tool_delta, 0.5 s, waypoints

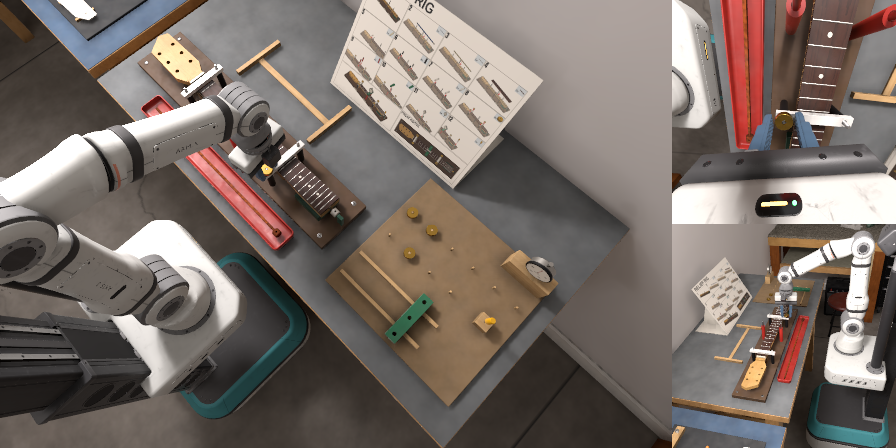R -165 801 385, 0 100 0, 58 0 81, 32. Camera 891, -2 95 31, 100 2 0

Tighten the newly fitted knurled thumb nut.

R500500500501500408468
